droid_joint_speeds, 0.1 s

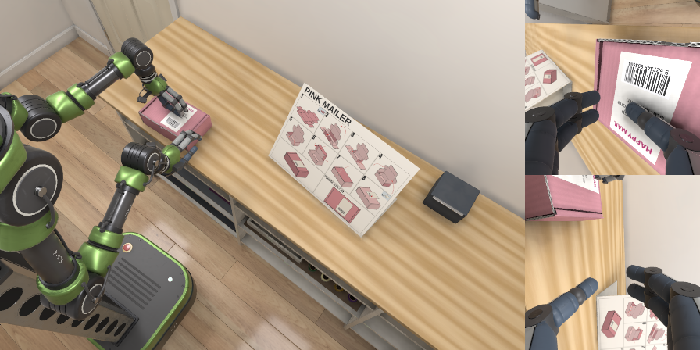R joints -14 -22 126 -6 -78 14, 486 -162 157, 91 0 -41, 41 0 91, 32, tips 0 -25 145, 12 24 147, -12 24 147. L joints -12 21 77 7 -96 -77, 584 -5 100, 0 -73 -68, 0 68 -73, 28, tips 0 23 146, 12 -22 146, -12 -22 146. Torso joints 728. Base. Camera 90 -685 1117, 39 26 -88, 56 -83 0

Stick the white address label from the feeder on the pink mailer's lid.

[0.00, -0.02, 0.02, 0.00, 0.01, 0.00, 0.75, 0.000, 0.000, 0.000, 0.000, 0.000, 0.000, 0.000, 0.000, 0.000, -0.24, -0.39, 0.59, 0.00, -0.17, 0.26, 0.74, 0.000, 0.000, 0.000, 0.000, 0.000, 0.000, 0.000, 0.000, 0.000, 0.000, 0.000, 0.000, 0.00]
